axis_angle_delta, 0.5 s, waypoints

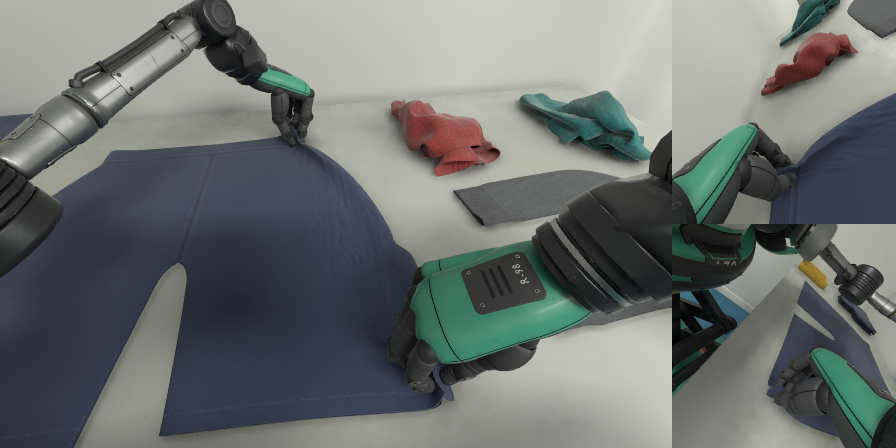R 366 -63 796, 0 1 -100, -12 99 1, 4, tips 14 41 125, 21 61 126, 4 59 126, -13 50 121, -28 52 109. L 771 139 797, 0 1 -100, -65 76 1, 2, tips 16 -33 125, 20 -50 125, 4 -50 125, -12 -47 122, -27 -49 109. Base. Head 6 22. Camera 264 9 1078, 70 9 -70, 9 -100 -4

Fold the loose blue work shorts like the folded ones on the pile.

right position: -0.1 0.1 0.4; rotation: -0.87 0.09 -0.49 0.5; gripper: 0.0; thumb: 0.5 3.4 -1.8; index: -0.1 -2.0 -0.7; middle: 0.0 -1.1 -0.4; ring: 0.0 0.3 0.0; little: 0.0 0.2 0.0
left position: 0.2 0.0 0.0; rotation: -0.02 0.04 1.00 0.6; gripper: 0.0; thumb: 0.3 -3.6 -1.6; index: -0.1 1.9 -0.9; middle: 0.1 1.0 -0.5; ring: 0.0 -0.1 0.0; little: 0.0 0.0 0.0
base: 0.0 0.0 0.0
head: 0.8 0.4
